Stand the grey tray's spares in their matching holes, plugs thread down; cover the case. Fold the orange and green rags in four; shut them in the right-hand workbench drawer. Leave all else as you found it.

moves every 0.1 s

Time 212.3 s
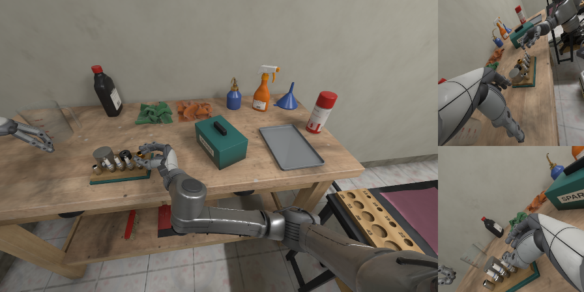C542 R440600352404516523523499597020t516533634i526569635m507569635r489543571e560631310 L368589337500600500427500431104t509510633i525388635m506387635r489387631e347549235 E492542

R499481500497493484500e500466538
R498484501498493484500t500498500i500502500m500502500e497463536
R496486501499493483500t499496500i500503500m500503500
R495487502500493483500
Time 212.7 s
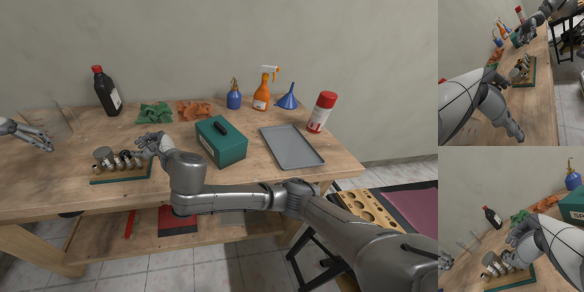C542 R439594352409539512512498599023t515531634i526570635m507571635r489543571e560615325 L368589336500600500427500431104t509510633i525388635m506387635r489387631e347549235 E492542

R494488502500492484500
R493490502501492484500
R491491502501493484500e490459523
R490492503502493484500
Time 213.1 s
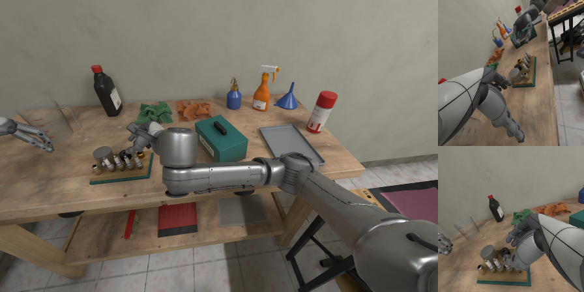C542 R436591352420560503500495600027t515529634i526572635m507572636r489543571e556599336 L368589336500600500427500431104t509510633i525388635m506387635r489387631e347549234 E492542

R490493503502492484500
R490494503502492484500
R490494502502492484500
R489494502502492484500
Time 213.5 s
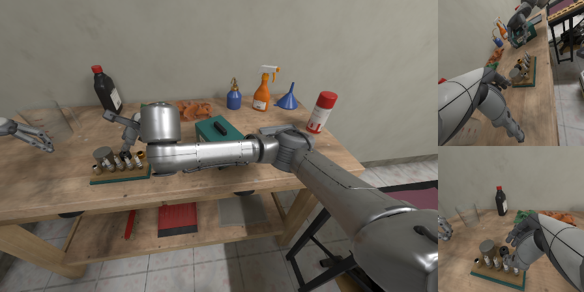C542 R432590354437578496487494599027t515529634i526572635m507572636r489543571e550584342 L368590336500600500427500431104t509510633i525388635m506387635r489387631e347549234 E492542

R489494502503492484500
R489495502503492485500e480464506
R489496502502493485500
R489496502502493484500
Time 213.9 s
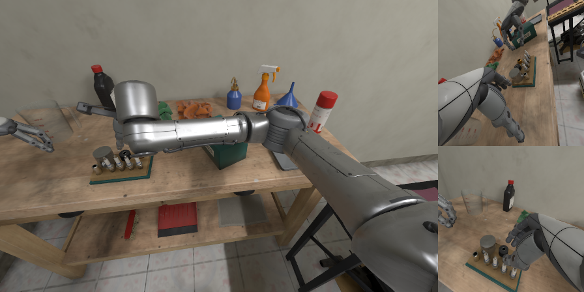C542 R427589355458590493474495596027t515529634i526572635m507572636r489543571e542568344 L368589336500600500427500431104t509510633i525388635m506387635r489387631e347548234 E492542

R488496501503492484500
R488497501504492485500
R487500501504492485500
R487503500504493486500
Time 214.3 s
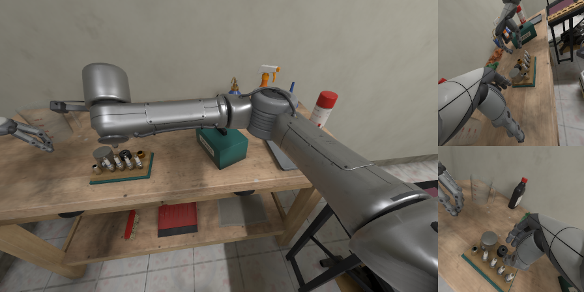C542 R422589356481598494461498592027t515529634i526572635m507572636r489543571e530557343 L368589336500600500427500431104t509510633i525388635m506387635r489387631e347548234 E492542

R488506498504494488500
R490508498504495490500
R492507498504496492500
R495506498503497495500
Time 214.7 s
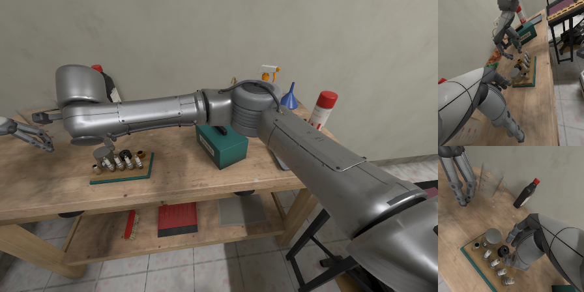C542 R418592356497600498454501589027t515529634i526572635m507572636r489543571e521552339 L368589336500600500427500431104t509510633i525388635m506387635r489387631e347548234 E492542

R498503498502498498500
hold
hold
R502502499
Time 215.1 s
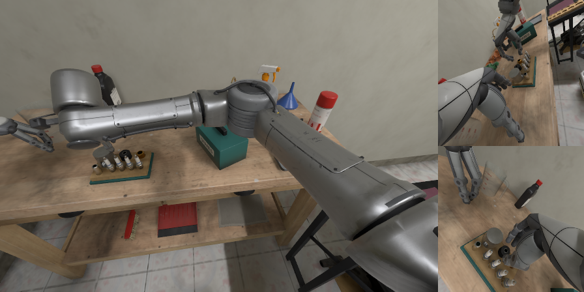C542 R417593356500600500452500588027t515529634i526572635m507572636r489543571e519552339 L368589336500600500427500431104t509510633i525388635m506387635r489387631e347548234 E492542

R501506500
R501507500
R501507499
R502506498
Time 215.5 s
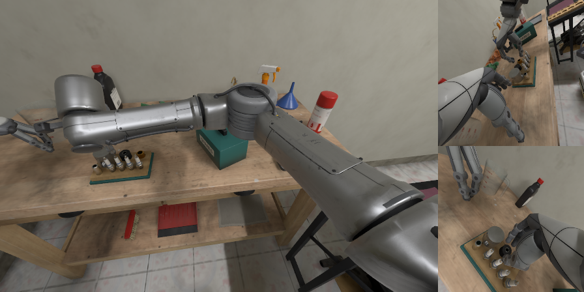C542 R417596356500600500452500588027t515529634i526572635m507572636r489543571e520554339 L368589336500600500427500431104t509510633i525388635m506387635r489387631e347548234 E492542

R502505499
R501504499e499501499
R501504499e498501499
R501504499e498502499
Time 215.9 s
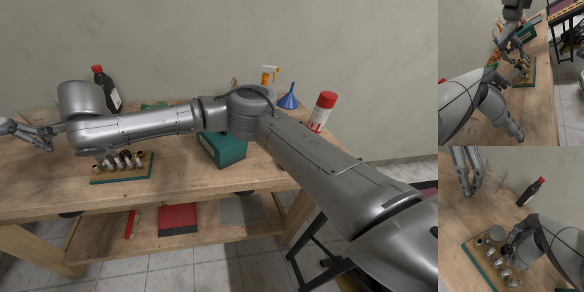C542 R417598356500600500452500588027t515529634i526572635m507572636r489543571e520555339 L368589336500600500427500431104t509510633i525388635m506387635r489387631e347548234 E492542

R501505499
R501506499
R501506500
R502506500
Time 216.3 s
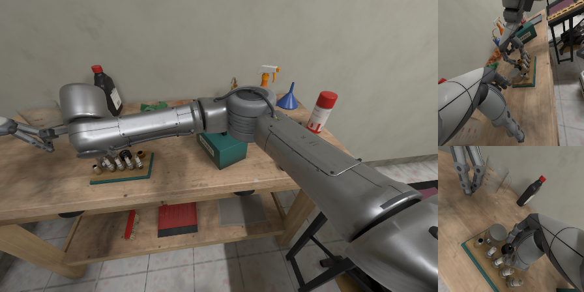C542 R417600356500600500452500588026t515530634i526572635m507572636r489543571e519556339 L368589336500600500427500431104t509510633i525388635m506387635r489387631e347549235 E492542

R502505499t500499501
hold
hold
Rt499497501
hold
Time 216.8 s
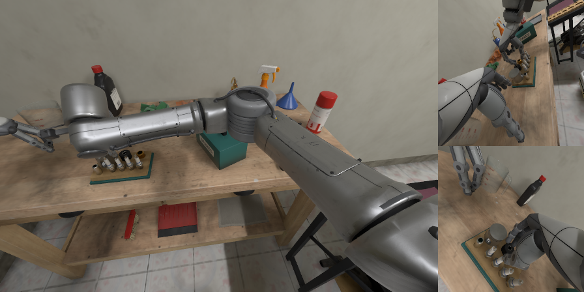C542 R417600356500600500452500588025t515531634i526572635m507572636r489543571e519556339 L368589337500600500427500431104t509510633i525388635m506387635r489387631e347549235 E492542

hold
R501501499t499496501
R501497499
R500493499
R499489498
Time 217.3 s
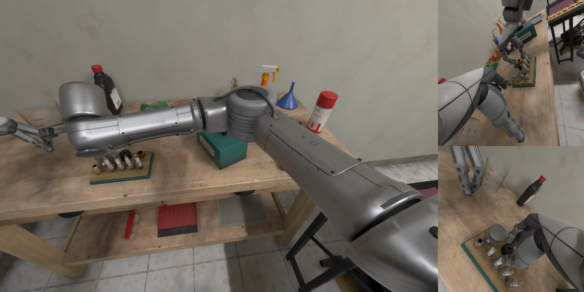C542 R417599356500600500452500588029t515527635i526572635m507572636r489543571e520555338 L368589336500600500427500431104t509510633i525388635m506387635r489387631e347549234 E492542

R494489497t500501500
R488492496t500502499
R484497496
R484501496
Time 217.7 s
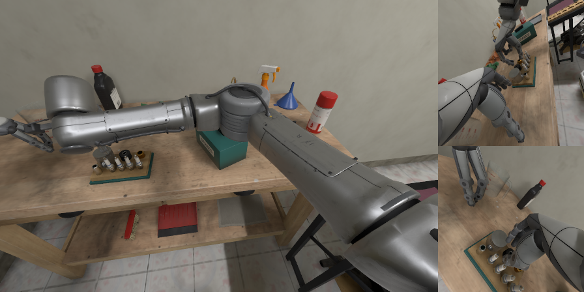C542 R412596355500600500452500588027t515529634i526572635m507572636r489543571e514553336 L368589336500600500427500431104t509510633i525388635m506387635r489387631e347548234 E492542

R491504497
R499506498
R502506499
R502505499
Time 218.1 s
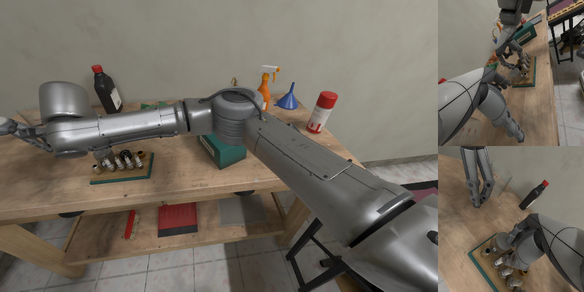C542 R409599354500600500452500588027t515529634i526572635m507572636r489543571e512555335 L368589336500600500427500431104t509510633i525388635m506387635r489387631e347548234 E492542

R501505499
R501505499
R501507500
R501507500
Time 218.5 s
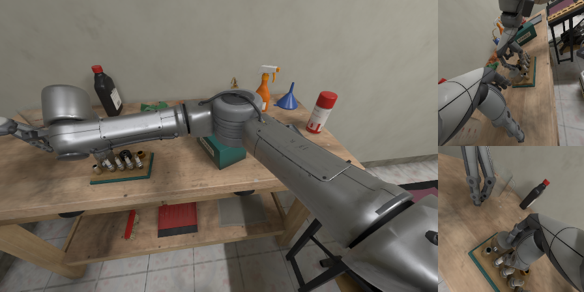C542 R409600355500600500452500588026t515530634i526572635m507572636r489543571e512556335 L368589336500600500427501431104t509510633i525388635m506387635r489387631e347549235 E492542

hold
R501506499t500498501
hold
Rt499497502
R501505500
R501501500t499496502e498497500
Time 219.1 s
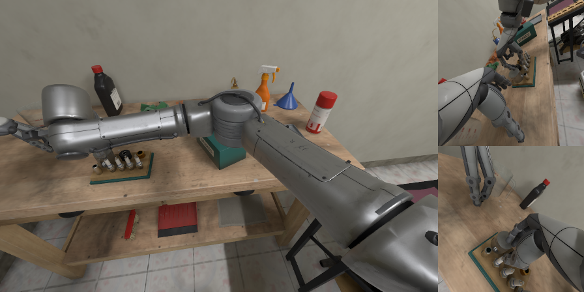C542 R409600355500600499452501588025t515531634i526572635m507572636r489543571e511556335 L368589337500600500427501431104t509510633i525388635m506387635r489387631e347549235 E492542

R502496499
R506489500t499496501
R512483500
R518484500t500501499
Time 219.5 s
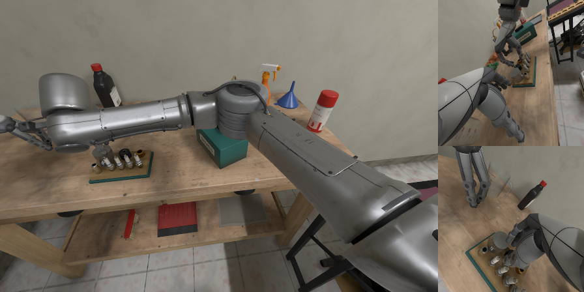C542 R412594355500600500452500588029t515527636i526572635m507572636r489543571e514551336 L368588336500600500427501431104t509510633i525388635m506387635r489387631e347548234 E492542

R523489501
R524493503t500502499
R523494503
R519495502
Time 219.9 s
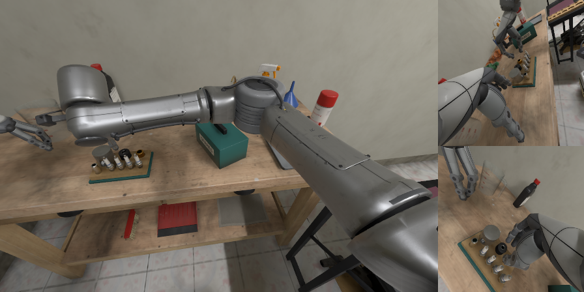C542 R421591356500600500452499588027t515529635i526572635m507572636r489543571e523551340 L368588336500600500427501431104t509510633i525388635m506387635r489387631e347548234 E492542

R514496501
R507497500
hold
hold
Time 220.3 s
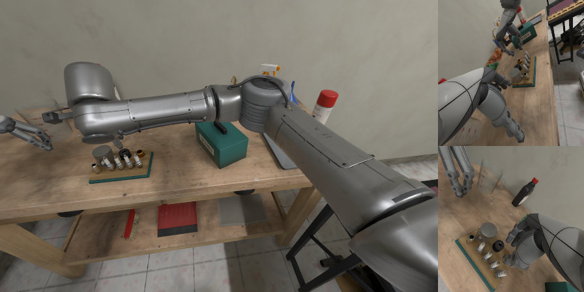C542 R424591357500600500452500588027t515529634i526572635m507572636r489543571e526551341 L368588336500600500427501431104t509510633i525388635m506387635r489387631e347548234 E492542

hold
R503504499
R504509499
R503512499
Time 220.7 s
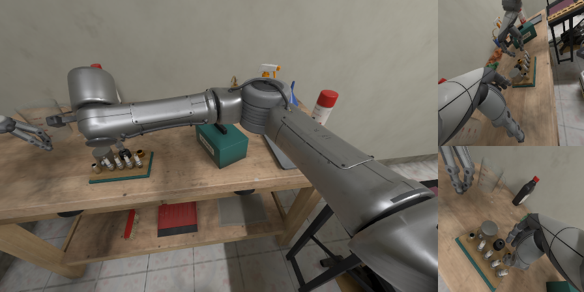C542 R425593357500600500452500588027t515529634i526572635m507572636r489543571e527552342 L368588336500600500427500431104t509510633i525388635m506387635r489387631e347548234 E492542

R502512499
R501510499
R501508499
R501506499
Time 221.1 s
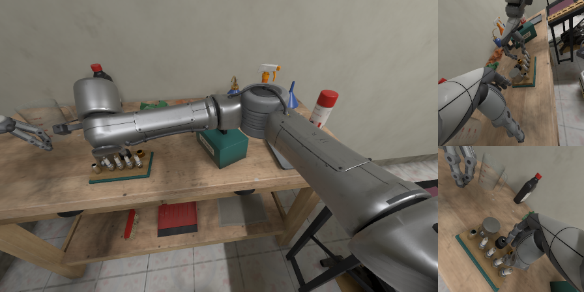C542 R425598356500600500452500588027t515529634i526572635m507572636r489543571e527555342 L368588336500600500427501431104t509510633i525388635m506387635r489387631e347548234 E492542

R501506499
R502506499
R502506499
R501506500
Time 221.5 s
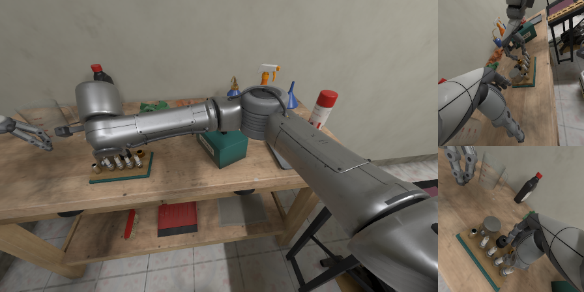C542 R424599357500600500452500588025t515530634i526572635m507572636r489543571e527556342 L368588336500600500427500431104t509510633i525388635m506387635r489387631e347548235 E492542

R501505500
R501501500
R501497500
R502492499t500498501
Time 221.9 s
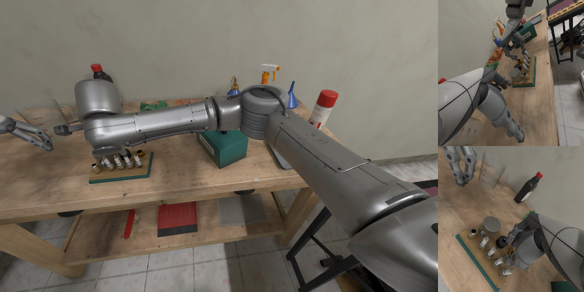C542 R425598357500600500452500588027t515529634i526572635m507572636r489543571e527556341 L368588336500600500427500431104t509510633i525388635m506387635r489387631e347548235 E492542

R505488499
R510488500
R514492501t500501500
R517498502t500501499e514498504
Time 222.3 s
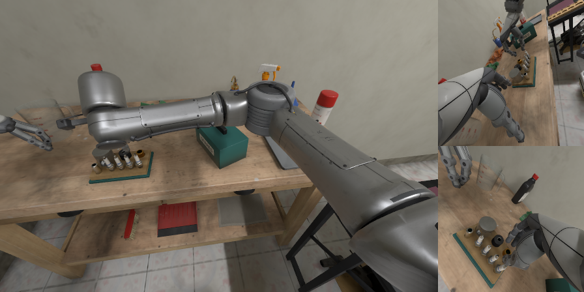C542 R429594357500600500452500588027t515529635i526572635m507572636r489543571e530554343 L368588336500600500427501431104t509510633i525388635m506387635r489387631e347548235 E492542

R517502502
R511505501
R504507499
R501508499
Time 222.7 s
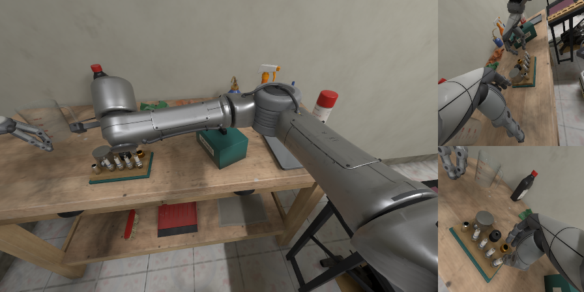C542 R432598358500600500452500588027t515529634i526572635m507572636r489543571e534556344 L368588336500600500427500431104t509510633i525388635m506387635r489387631e347548234 E492542

R500507499
R501506499
R501506499
R501506499t500499501
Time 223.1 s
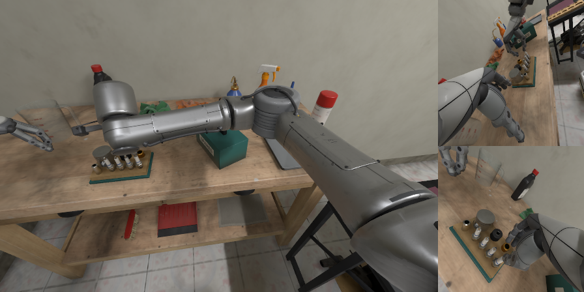C542 R432599358500600500452500588025t515530633i526572635m507572636r489543571e534557344 L368588336500600500427500431104t509510633i525388635m506387635r489387631e347548235 E492542

hold
hold
R501496499t499497501
R502486500
R508474502501496500500
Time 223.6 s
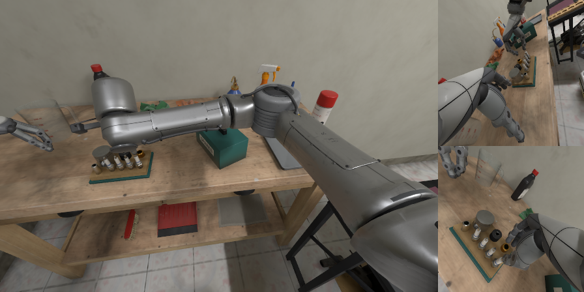C542 R432597358500600500452500588027t515529634i526572635m507572636r489543571e534556344 L368589336500600500427500431104t509510633i525388635m506387635r489387631e347548234 E492542

R516468503501491500500t500501500
R524474506500486501500t500501500
R528485509500484500500t500500499i500501500m500502500e535494506
R529492511500483500500t500499500i500502500e537497505
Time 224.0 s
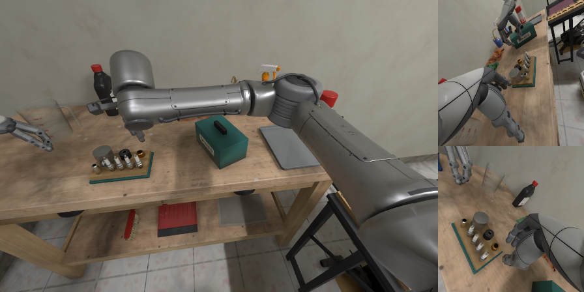C542 R441587361500600501437499578027t515529634i526572635m507572636r489543571e546551346 L368588336500600500427501431104t509510633i525388635m506387635r489387631e347548235 E492542

R528494510499482500500
R529495510499483500500t500499500
R530495509500483500500
R529494510500483500500
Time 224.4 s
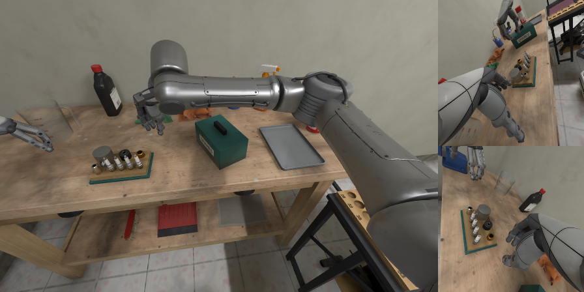C542 R453585366500600501419500558030t515528634i526574635m507574636r489543571e562551347 L368589336500600500427501431104t509510633i525388635m506387635r489387631e347548234 E492542

R529494510499482500500
R529495510499482500500
R529495510500483500500
R529495509500483500500
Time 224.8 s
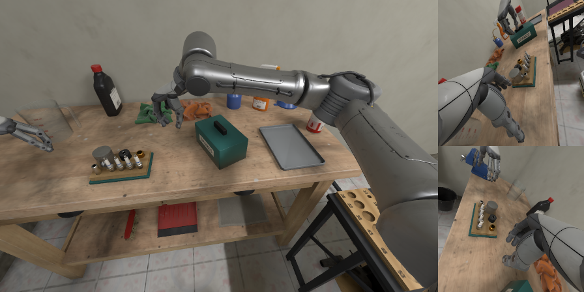C542 R465583371500600500406500535030t515528634i526574635m507574636r489543571e574551346 L368589336500600500427501431104t509510633i525388635m506387635r489387631e347548234 E492542

R529496509500483500500
R528497509500483500500
R527497509500483499500
R526499509499482499500
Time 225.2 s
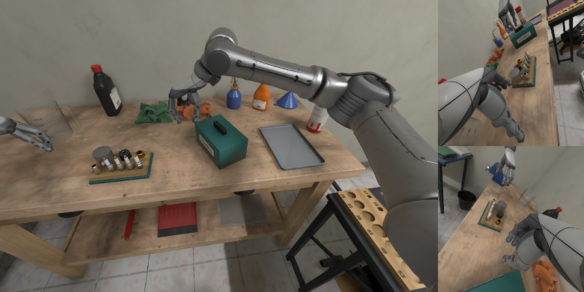C542 R476582375500600501400500509030t515528634i526574635m507574636r489543571e582551344 L367589336500600500427501431104t509510633i525388635m506387635r489387631e347548234 E492542

R526500508499482500500
R525501507500483500500
R525501507500483500500
R525501507500482500500
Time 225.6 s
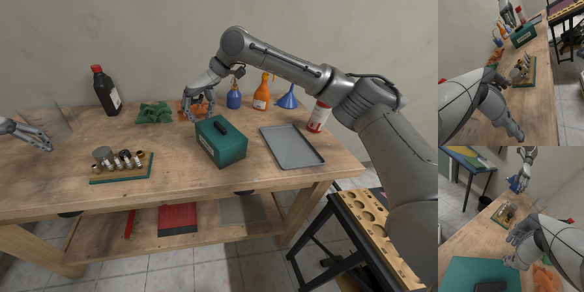C542 R487583379499600500401499483030t515528634i526574635m507574636r489543571e585553343 L367589336500600500427501431104t509510633i525388635m506387635r489387631e347548234 E492542

R525502507500482499500
R525504507500483499500
R524506507500483499500
R521512506500485499500
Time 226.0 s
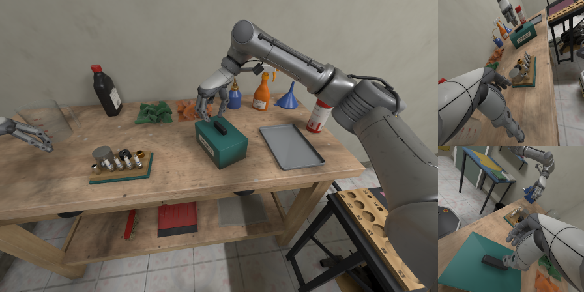C542 R497585382499600500410499457030t515528634i526574635m507574636r489543571e585555343 L367589336500600500427501431104t509510633i525388635m506387635r489387631e347548234 E492542

R517518504500489499500
R510521502500494499500e498509500
R504520500e497508501
R501516499e498509500
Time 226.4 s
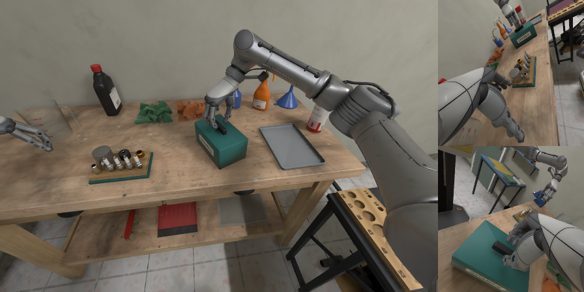C542 R502593384500600500415500448030t515528634i526574635m507574636r489543571e585558343 L367588336500600500427500431104t509510633i525388635m506387635r489387631e347548234 E492542

R501511499e498507500
R501505499e498504500
Re497501501
hold
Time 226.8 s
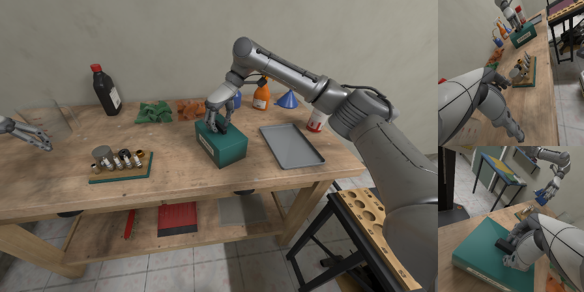C542 R502596384500600500415500448030t515528634i526574635m507574636r489543571e585560343 L367588336500600500427500431104t509510633i525388635m506387635r489387631e347548234 E492542

R501499499
Rt500502500i500498500m500498500
Rt501505500i500495500m500494500
hold
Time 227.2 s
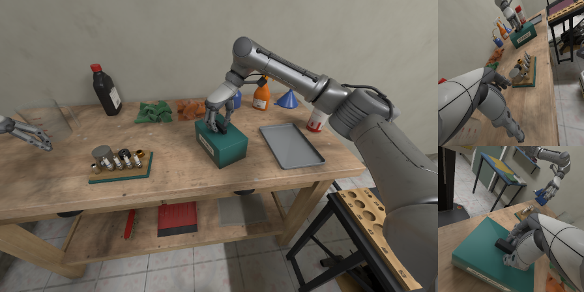C542 R502596384500600500415500448024t515530634i526571635m507570636r489543571e585560343 L367588336500600500427500431104t509510633i525388635m506387635r489387631e347548234 E492542

Rt501504500i500495500m500494500
Rt501503500i500495500m500494500
Rt501503500i500495500m500494500
Rt501503500i500495500m500494499
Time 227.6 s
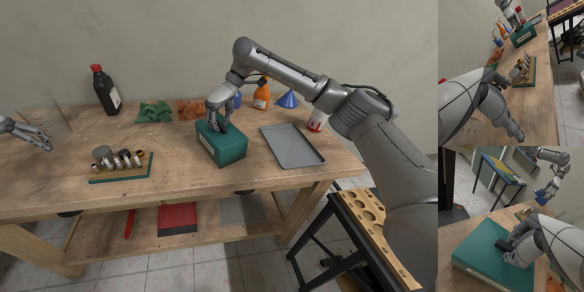C542 R502596384500600500415500448015t516534634i526565635m507564636r489543571e585560343 L367588336500600500427500431104t509510633i525388635m506387635r489387631e347548234 E492542

Rt501504500i500495500m500500499
Rt500499500i500495500
Rt500505499i499498499m500496499
Rt501514496i498494497m499491497r500500498
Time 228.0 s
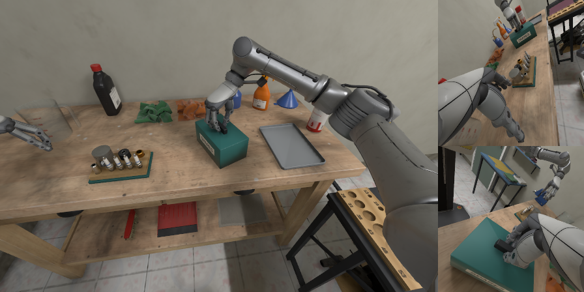C542 R502596384500600500415500448013t516534634i526563636m507563635r489543571e585559343 L367588336500600500427500431104t509510633i525388635m506387635r489387631e347548234 E492542

Rt502523492i498491496m499488496r500500497
Rt502524491i498490496m499489495r500500497
Rt502523491r500500497
Rt502523492i498490496m500489495r500500497
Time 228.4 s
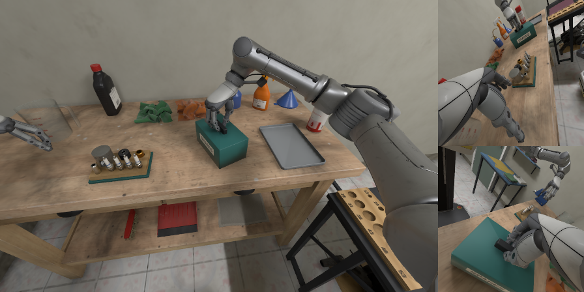C542 R502596384500600500415500448011t516536634i525562635m506562635r489543567e585560343 L367588336500600500427500431104t509510633i525388635m506387635r489387631e347548234 E492542

Rt502522492r500500497
Rt502522492r500500497
R501498499t502523492r500501497
R501495499t502523492r500501497
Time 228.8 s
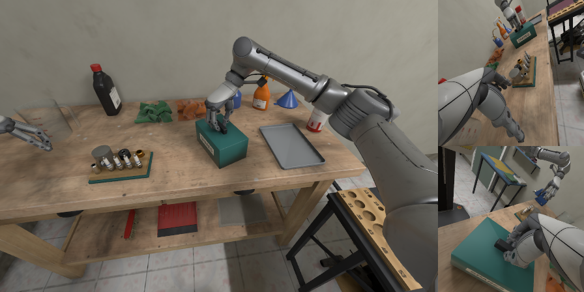C542 R502596384500600500415500448011t516535634i525562635m508562635r489544563e585559343 L367588336500600500427500431104t509510633i525388635m506387635r489387631e347548234 E492542

R501490499t502523492
R501485499t502522492m498488495r500501498
R501480499t502522492
R502474499t502522492r500501499
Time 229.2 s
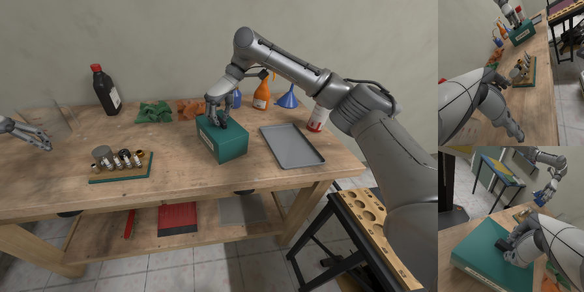C542 R502590384500600500415500448011t516535634i525563635m506562636r489545561e585557343 L367588336500600500427500431104t509510633i525388635m506387635r489387631e347548234 E492542

R501470498t502522492r500502499
R499466498500502500500t501522492
R496463498500505500500t501522492e494479501
R491469496500510501500t501522492e498482500
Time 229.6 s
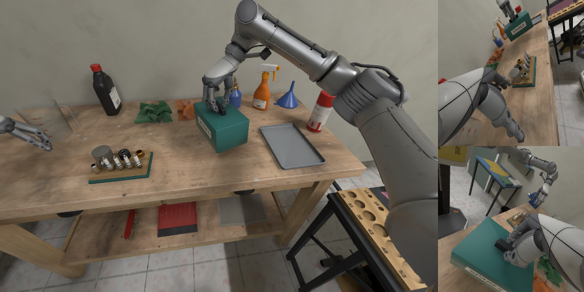C542 R501577383501600500413500451011t516535634i525563635m506562636r489547560e584549343 L367588336500600500427500431104t509510633i525388635m506387635r489387631e347548234 E492542

R487478494500514501500t501522492e501488499
R486486494500516500500t501522492m500488494
R485491495500516500500t501522492
R485494495500516501500t501522492
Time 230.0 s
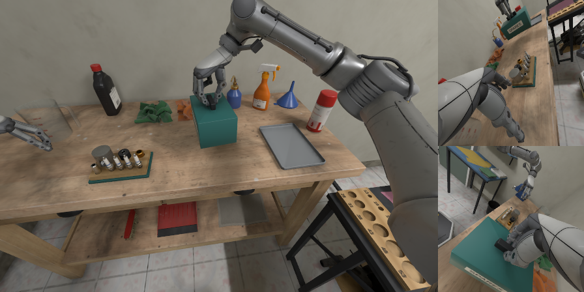C542 R493570381501600500403500475011t516535634i525563635m507562636r489547560e585545343 L367588336500600500427500431104t509510633i525388635m506387635r489387631e347548234 E492542

R485495494501517501500t501522492
R486496494501517500500t501522492i499490497
R486496494500516500500t500522492
R485496494500516501500t500522492
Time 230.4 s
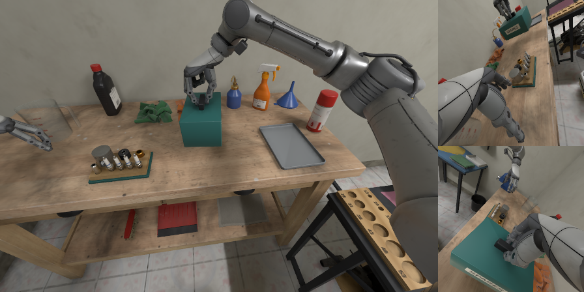C542 R486569379501600500400501500011t516535634i525562635m507562636r489547560e585543343 L367588336500600500427500431104t509510633i525388635m506387635r489387631e347548234 E492542

R485497494501516501500t500522492
R485496495501517501500t500522492e497493500
R485496494500517501500t500522492e493490501
R485496494500516500500t500522492
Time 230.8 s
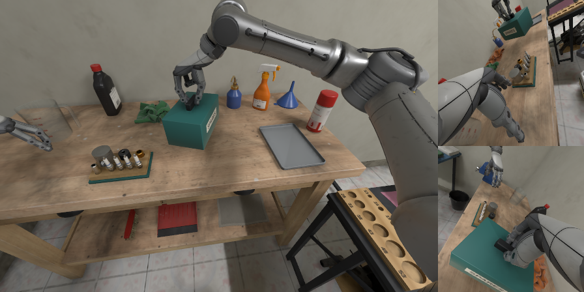C542 R479568377500600500403500525011t516535634i526562636m507562636r489547560e584540343 L367588336500600500427500431104t509510633i525388635m506387635r489387631e347548234 E492542

R485496494500516500500t500522492
R485496494500517501500t500522492
R486496495501517501500t500522492
R485497494501516500500t500522492
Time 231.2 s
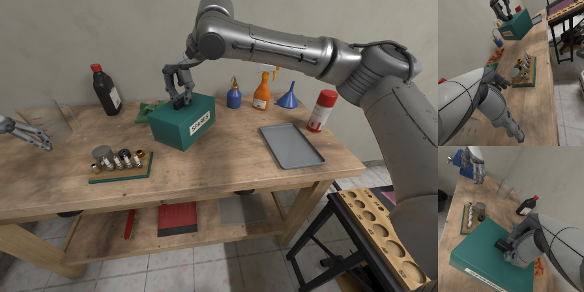C542 R472567376500600500413500548011t516535634i526562636m507562636r489547560e580536343 L368588336500600500427500431104t509510633i525388635m506387635r489387631e347548234 E492542

R484497494500516500500t500522492
R482496493500516500500t500522492
R481497493500516500500t500522492
R479497492501517500500t500522492
